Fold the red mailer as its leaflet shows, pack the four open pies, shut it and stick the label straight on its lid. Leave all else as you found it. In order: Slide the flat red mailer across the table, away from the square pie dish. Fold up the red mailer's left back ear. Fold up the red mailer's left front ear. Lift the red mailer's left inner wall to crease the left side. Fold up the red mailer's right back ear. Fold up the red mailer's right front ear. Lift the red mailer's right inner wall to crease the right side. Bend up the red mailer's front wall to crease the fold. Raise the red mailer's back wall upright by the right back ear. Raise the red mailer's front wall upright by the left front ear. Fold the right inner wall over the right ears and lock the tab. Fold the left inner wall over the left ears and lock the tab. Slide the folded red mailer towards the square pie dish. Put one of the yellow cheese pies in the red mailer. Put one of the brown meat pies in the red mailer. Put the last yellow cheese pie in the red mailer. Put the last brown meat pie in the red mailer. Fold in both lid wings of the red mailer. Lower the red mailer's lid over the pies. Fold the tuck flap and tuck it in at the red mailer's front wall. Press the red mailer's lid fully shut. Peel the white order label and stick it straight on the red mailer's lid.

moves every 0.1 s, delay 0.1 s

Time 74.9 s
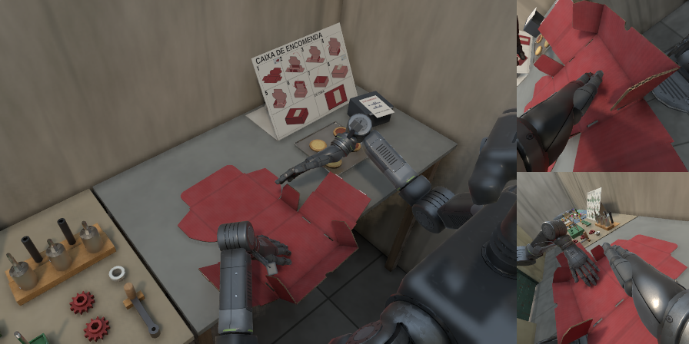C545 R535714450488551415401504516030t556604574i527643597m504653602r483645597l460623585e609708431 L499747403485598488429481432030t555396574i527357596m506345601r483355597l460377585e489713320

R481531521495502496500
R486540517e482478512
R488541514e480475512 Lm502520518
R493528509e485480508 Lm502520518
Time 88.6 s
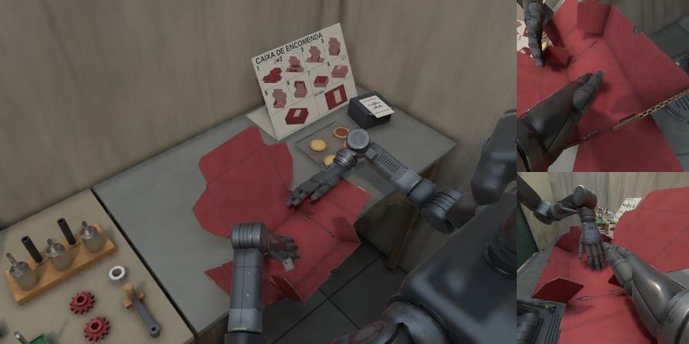C545 R546733445493578438406474478030t556604574i527643597m504653602r483645597l461624584e621714427 L506748406488599488437483424031t555396574i526357598m504343597r483355597l460377585e492715321

R510510488504496503500l499496504
R511512487505496503500 L494513494i501501502
R511514487505496503500
R510516488505495503500 Li501500501
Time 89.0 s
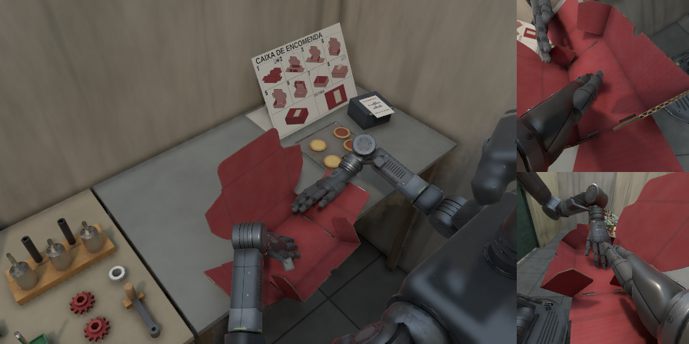C545 R550737441490582444409470471030t556604574i527643597m504653602r483645597l461623585e627717423 L506748406488599488437483424031t555396574i526358598m504344598r483355597l460377585e492715322

R508515491503496502500
R504510495501498500500l498496504 Li501502502m496531525
Li500504504
Li501500500
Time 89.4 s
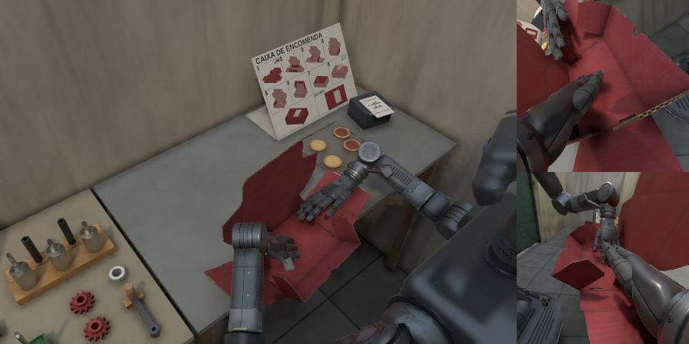C545 R552740439488584447412467467030t556604574i527643597m504653602r483645597l460623585e630719421 L506748406488599488437483424030t555396574i527358599m504344598r483355597l460377585e492715322

Li500501501
L494512494i500500499
Rl498496505 L497506496i500498498
L500498499i500499499m497531525
Rl498496505 L502490501
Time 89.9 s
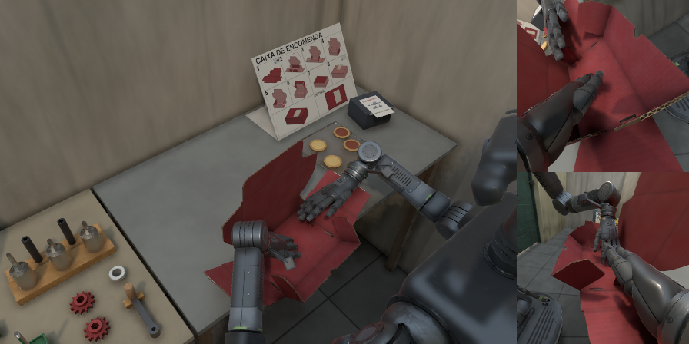C545 R552740439488584447412467467030t556604574i527643597m504653602r483645597l460624584e630719421 L507746407487598487437482424029t555396574i527356596m502349604r483355597l460377585e492715323

Rl498495505 L502484500493499504500m499527520e501496517
Rl498494506 L501483494496501499500m500522514
Rl498493506 L500483487501503494500m501511507
Rl497496504 L500486482506505489500i500500499m502489494
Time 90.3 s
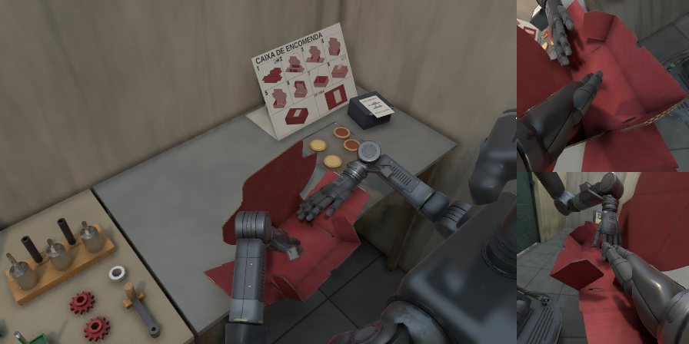C545 R552740439488584447412467467030t556604574i527643597m504653602r483645597l461622586e630719421 L508740405489598485436482425015t555396574i527356597m501375624r483355597l460377585e491714324

Rl497496504 L501489479508506486500m503476484
Rl497496504 L502492478509507485500m503477482
Rl497495504 L502492477510507485500m502485486
L502492478510506485500m501493492
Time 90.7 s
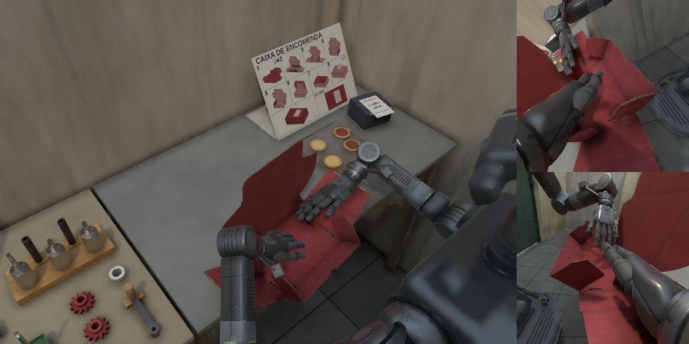C545 R552740439488584447412467467030t556604574i527643597m504653602r483645597l461622585e630719421 L509736397508600498428504431028t556396574i527356596m504350606r483355597l460377585e491716312

Rl497496504 L502491478510506485500i500500501m500496496
Rl497495505 L502491479510506484500m500498498
L504493479510506485500
Rl497495505 L509506478507505489500
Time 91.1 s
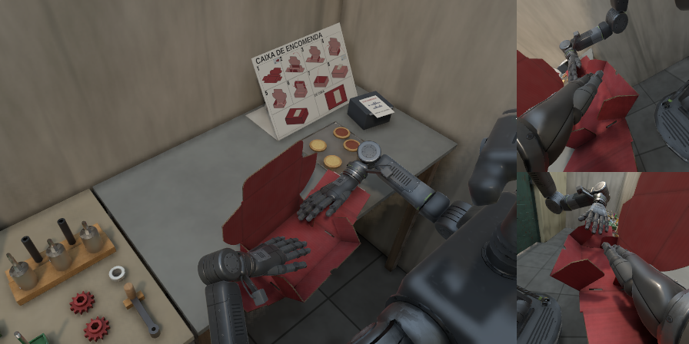C545 R552740439488584447412467467030t556604574i527643597m504653602r483645597l460622586e630719421 L511733389528595511426529439030t555396574i527356597m504347602r483355597l460377585e493718301

L514518479504503493500
L511517486i500500499
Rl497496504
hold
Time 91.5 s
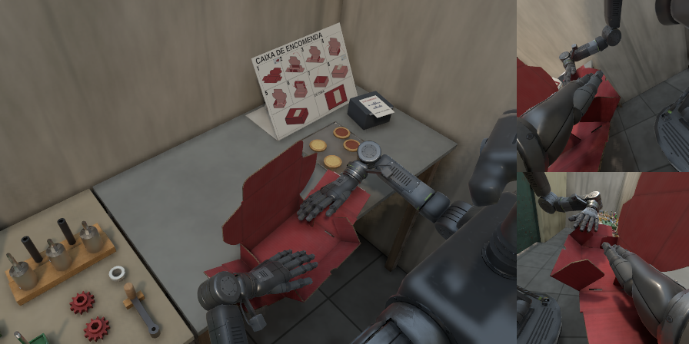C545 R552739439488584448412467467030t556604574i527643597m504653602r483645597l460622585e630719421 L515737383534593514427536442030t555396574i527357597m504347602r483355597l460377585e497720294

hold
Rl498496504
L500500500i500500501
L500501500
L500508501
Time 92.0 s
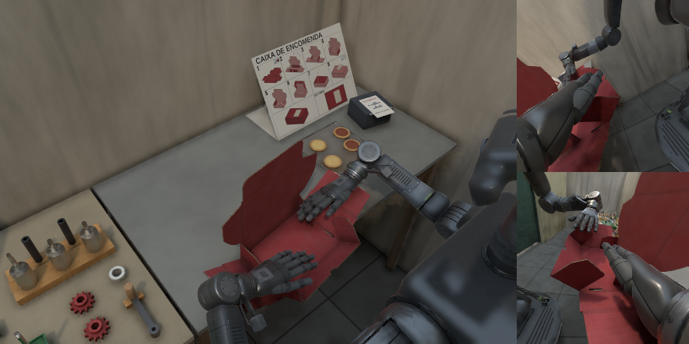C545 R552740439488584448412467467030t556604574i527643597m504653602r483645597l460623585e630719421 L515738383534593513427535442030t555396574i527356596m504347602r483355597l460377585e497720294

L500515502
L498515507i500500499
L494510512499500499500
L491505517498500499500i500500499
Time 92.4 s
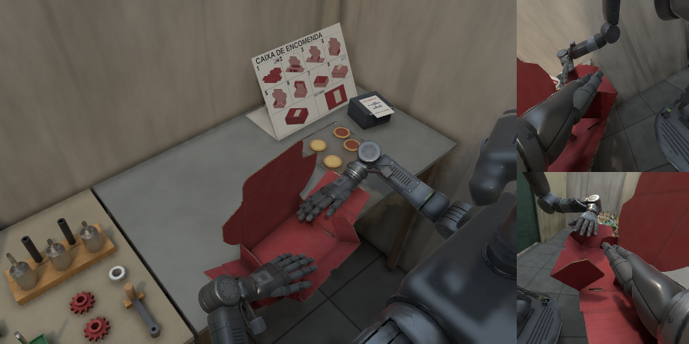C545 R552740439488584448412467467030t556604574i527643597m504653602r483645597l460622585e630719421 L514742384535593513427535442030t555396574i527357597m504347602r483355597l460377585e498721296

L490504518498500498500
L489505517497500498500
Rl498497504 L488508516497499498500
L488511516496499498500
